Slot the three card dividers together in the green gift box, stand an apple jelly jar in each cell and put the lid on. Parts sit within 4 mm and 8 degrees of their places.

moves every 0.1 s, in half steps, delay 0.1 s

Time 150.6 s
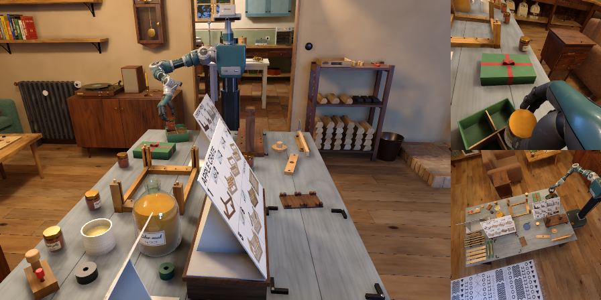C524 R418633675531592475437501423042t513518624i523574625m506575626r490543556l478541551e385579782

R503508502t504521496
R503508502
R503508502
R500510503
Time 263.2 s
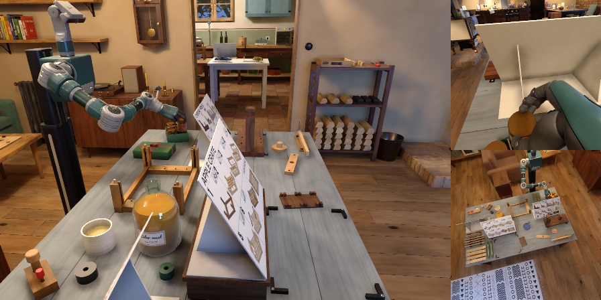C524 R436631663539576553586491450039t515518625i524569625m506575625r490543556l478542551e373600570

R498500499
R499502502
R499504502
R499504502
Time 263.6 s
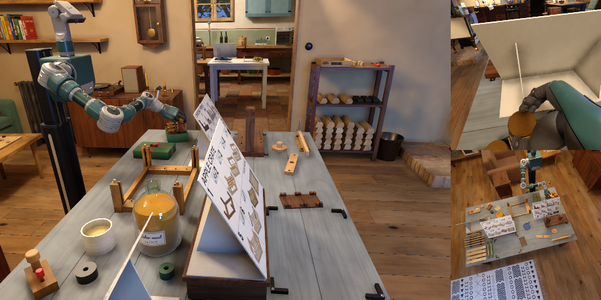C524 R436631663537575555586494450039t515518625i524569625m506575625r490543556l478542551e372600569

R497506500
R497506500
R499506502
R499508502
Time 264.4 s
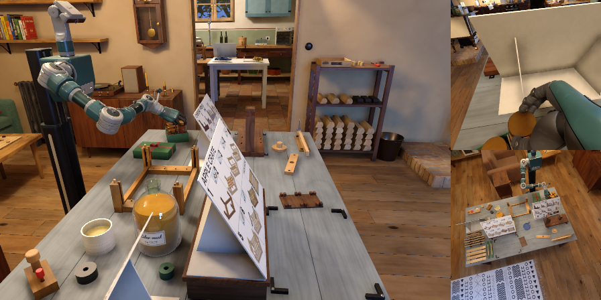C524 R436635663537575555586494450039t515518625i524569625m506575625r490543556l478542551e371602570

R499510502
R496510502
R497510500
R497512500
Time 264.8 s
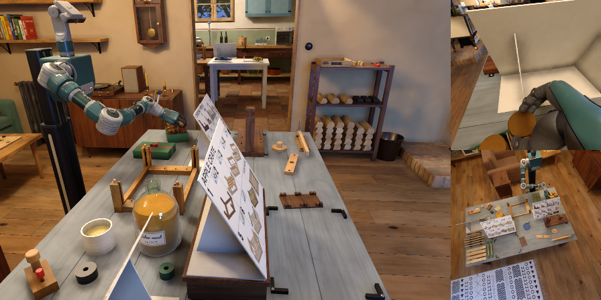C524 R436637663537575555587494450039t515518625i524569625m506575625r490543556l478542551e370603570

R499512502e500500500
R498512503e502500501
R499508502
R499510502
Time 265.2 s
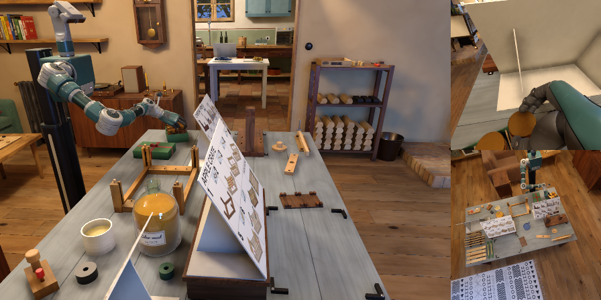C524 R436640663537575555586494450039t515518625i524569625m506575625r490543556l478542551e370604570

R499510502t502519496
R498510503
R497510500
R497510500
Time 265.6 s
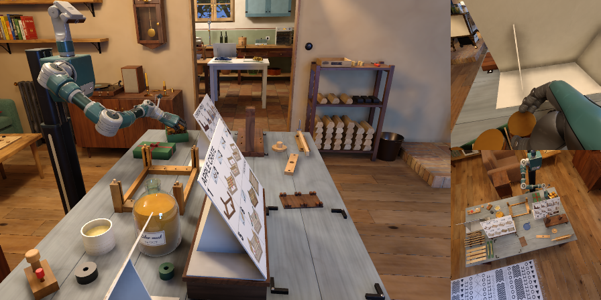C524 R436642663537575555586494450039t515518625i524569625m506575625r490543556l478542551e370605570

R499510502
R498510503
R498506503
hold
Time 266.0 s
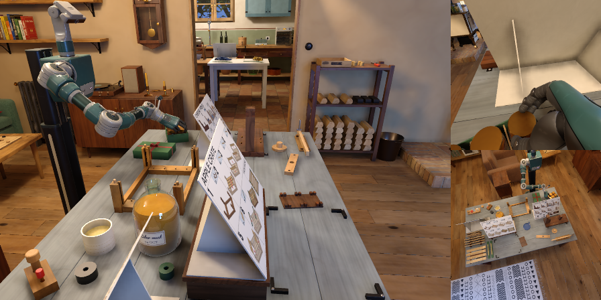C524 R436645663537575555586494450039t515518625i524569625m506575625r490543556l478542551e369606571

hold
hold
hold
R499500502t500513498i500498500m500490497
Rt500503500i500499500m500498500
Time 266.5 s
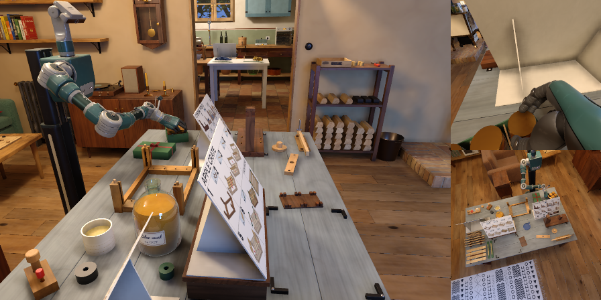C524 R436645663537575555586494450039t515518624i524569625m506575625r490543556l478542551e369606571

Rt500499500i500501500m500501500
Rt500499500i500502500m500501500
Rt500498500i500503500m500502500
Rt500498500i500504500m500502500
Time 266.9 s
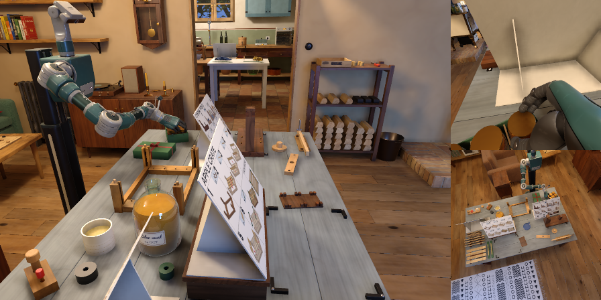C524 R436645663537575555586494450042t515516625i524570625m506577626r490543556l478542551e369606571

Rt500494499i500511500m500506499r500499502l500499502
Rt500493499i500512500m500507499r501497503l500499504
Rt500495500m500505500r500499505l500499503
Rr500499503l501498503
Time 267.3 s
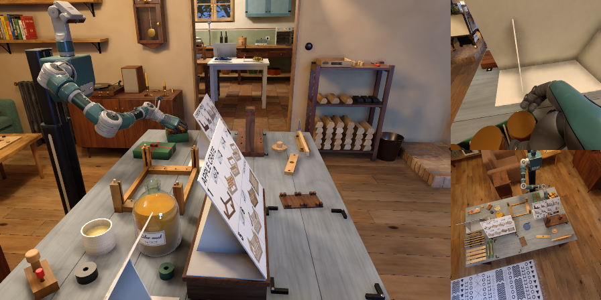C524 R436645663537575555586494450055t515511624i524580625m506583625r490542558l478541553e369606571

Rr500501504l501499503
Rt500501500r500500504l501499504
R499492502l500500503
R497472500r500500502l500500502e509484494
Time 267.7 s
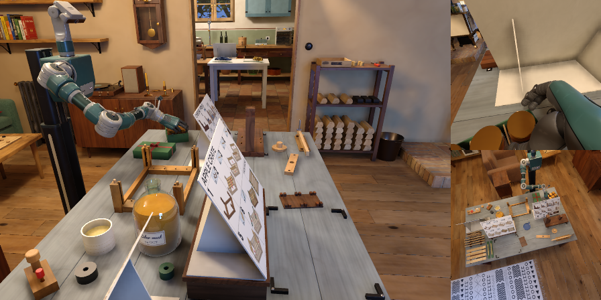C524 R436645663537575555586494450060t515509624i524584625m506585625r490541563l479539558e369606571

R495454497500498500500r500500502
R489446487500492500500r500499501
R488452479497484500500r500499501
R487466476492474501500
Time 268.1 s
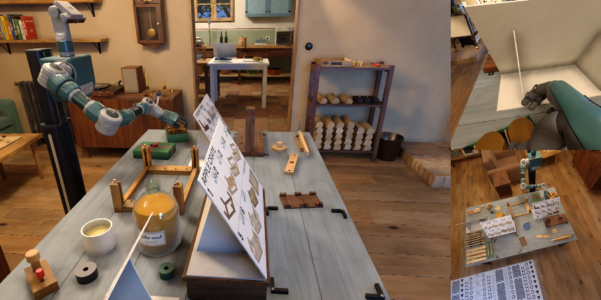C524 R435637662536575556587494452060t515509624i524584625m506585625r490541566l478539559e370603568

R487480476492466501500e498454444
R486490475492462501500
R483494473492462501500
R481496472490460503500
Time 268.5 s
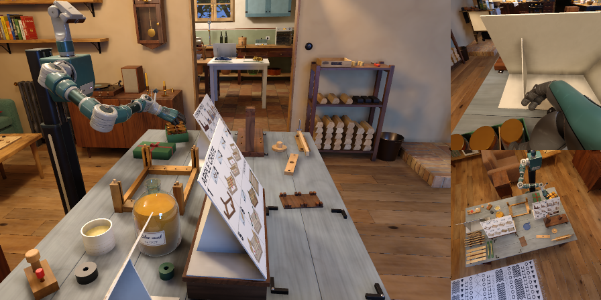C524 R432632657523578558596493472060t515509624i524584625m506585625r490540566l478539559e370594557

R482498470490462503500
R483498468492462501500
R480498469492462501500
R480498469492462501500e499430467
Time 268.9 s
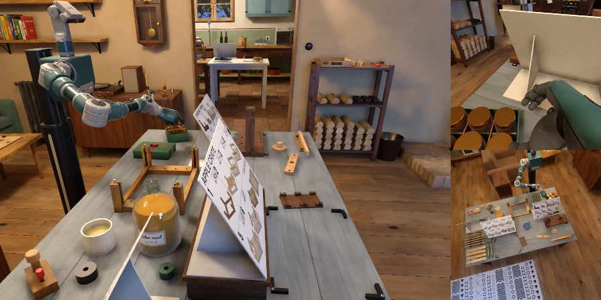C524 R428632650506582557600493499060t515509624i524584625m506585625r490540566l478539559e367585547

R482498470489462502500e505422476
R482498470489462502500e506418482
R481498472492462501500
R482498470492462501500
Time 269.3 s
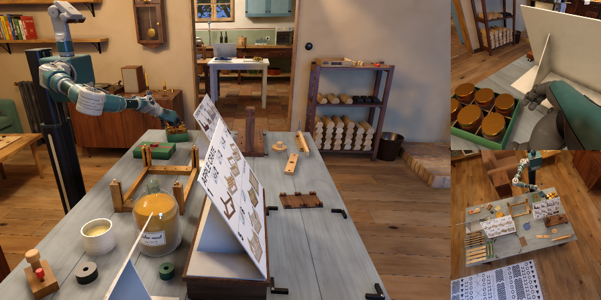C524 R424632643491586550596495527060t515509624i524584625m506585625r490540566l478539559e368571541

R483496468491464499500e504434498
R483496468491464496500e491478489
R479500470492462494500e479516478
R478498472493462493500e478534479
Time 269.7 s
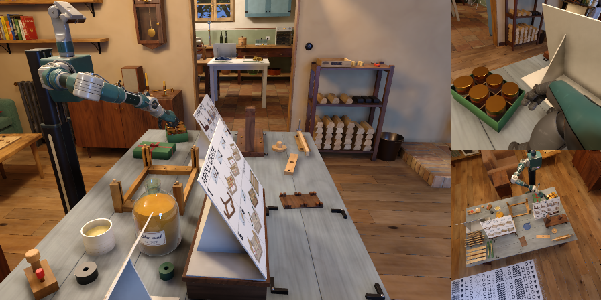C524 R421632636479589541586496551060t515509624i524584625m506585625r490540566l478539559e368559540

R477500474493462493500e476536478
R475500473492462494500e480534483
R477500474493460495500e487530491
R478498472495460494500e487520491
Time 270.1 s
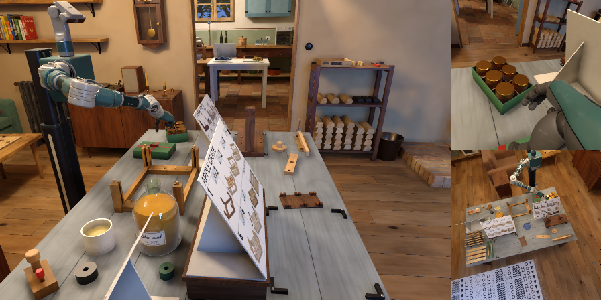C524 R416632629474591531570496572060t515509624i524584625m506585625r490540566l478539559e363565536

R478500472495462494500
R478500472493462493500
R478498472493462493500
R478498472492462494500
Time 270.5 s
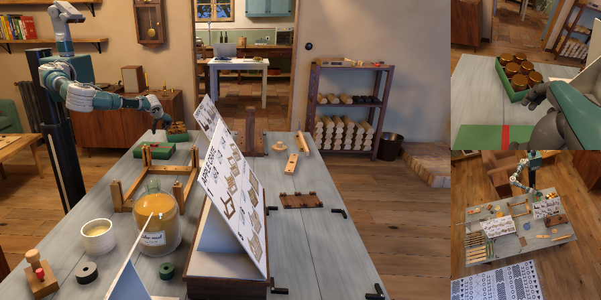C524 R412632623471594520547496588060t515509624i524584625m506585625r490540566l478539559e361568534

R478500472492464494500
R482504480493466495500
R486510485495472497500
R490518490497484498500
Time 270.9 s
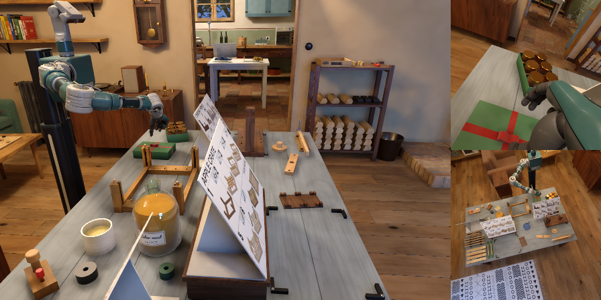C524 R409632616472596508523498597060t515509624i524584625m506585625r490540566l478539559e361569534

R492522494
R495516497498498499500e500502500
Re502498501
hold
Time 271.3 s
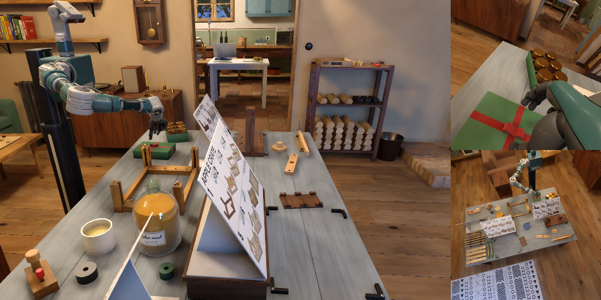C524 R407636614473596505516499599060t515509624i524584625m506585625r490540566l478539559e361570534

hold
R495510504t500504500i500495501m500496500
R494522505t500510500i500490501m500490500
R495530507t500512500i500488500m500488500
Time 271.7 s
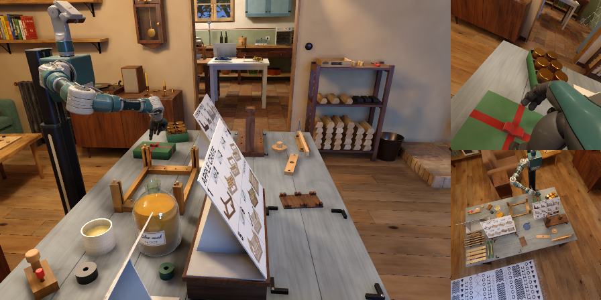C524 R407637615473596505515500599058t515510624i524583625m506584625r490540566l478539559e361570535

R497530505500498500500t500501500i500499500m500499500
R497528505t500506499i499497499m500497499r500500499l501500499
R497528505t499500500i500497500m500497500r500500501l501500500
R498526503t500504500m500495500r500500501
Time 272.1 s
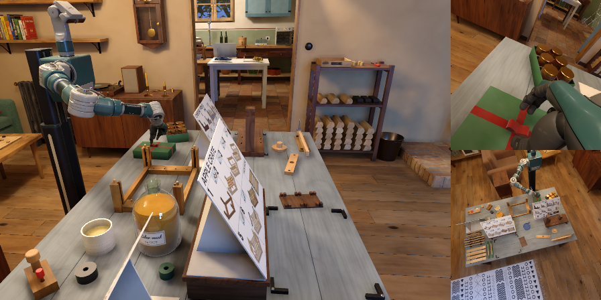C524 R407643615472596504514500599042t515518624i524575626m506576625r490540566l479539559e362573536

R497522500t500501500i500499500m500499500
R499512502t501510499i499496499m500496499r500500498l500500499
Rt500501500i500499500m500498500r500500499l500500501
Rt500503500i500498500m500498500l499500500
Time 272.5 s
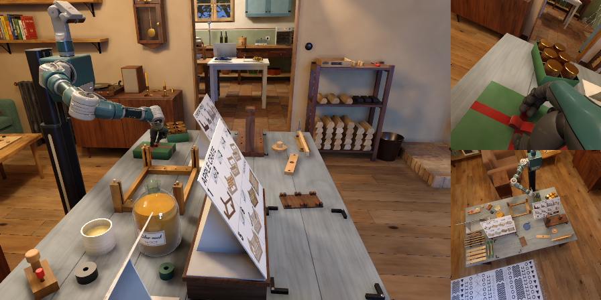C524 R407647615472596504514500599032t515523624i523570625m506571625r490540566l479539559e362576537

Rt499497500i500501500m500501500r500500501l500500501
Rt500501500i500498500m500498500
R497500500498500499500t500503500i500496500m500496500e503492500
R497502500
Rt500503500i500496500m500495500
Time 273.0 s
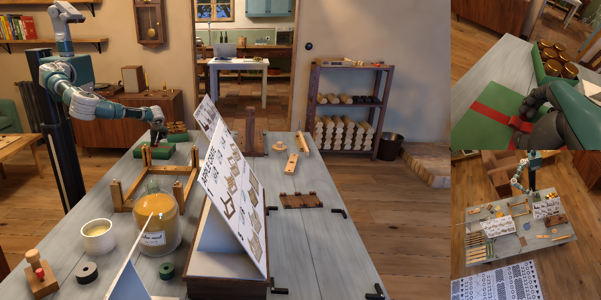C524 R407648615473596504514500599027t515526624i524567625m506568625r490540566l479539560e362575537

R499502502t500503500i500496500m500496500
Rt500503500i500496500m500496500
Rt500503500i500496500m500495500
Rt500503500i500496500
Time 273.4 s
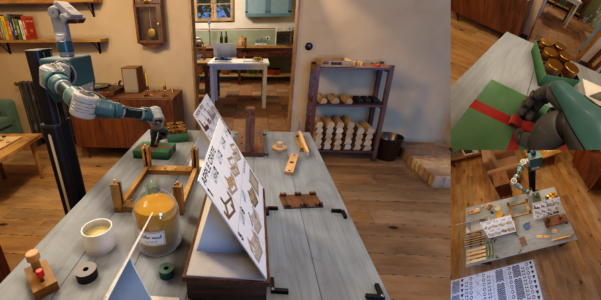C524 R407648615473596504514500599018t515529624i524562625m506563625r490540566l479539560e363575537

Rt499503500i500495500m500495500
Rt499499500i500497500m500500499
Rt500506499i500498499m500498499r500500499l500500499
R499498502t501513496i499496498m500495498r500500497l500500497
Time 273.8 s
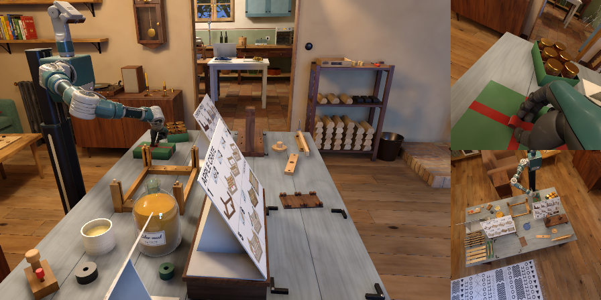C524 R407648615473596504514500599014t515530624i524559626m506559625r490540566l479539560e363575537

R499480502t502518494i499494497m499493497l501500497
R499456502t502516495m499492497r500500497
R498428503i498491497m499491496r500500497l501501497
R499412504r500500497
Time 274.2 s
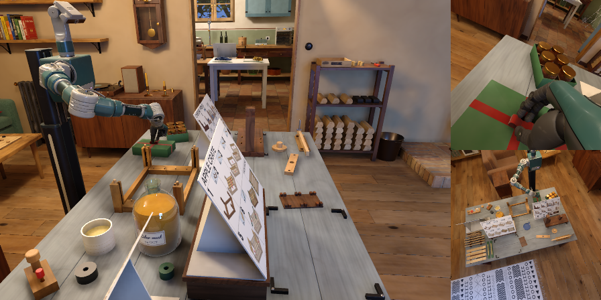C524 R407642615473596504514500599011t516533624i524559625m506559625r490540563l479539557e362573536

R503404512500502500500r500500497l500500498e502454494
R509408521500506500500t501516495r500500497l500500498e507454500
R513432534501516498500e508466503
R515462540501528498500r500501498l500501498e507482505
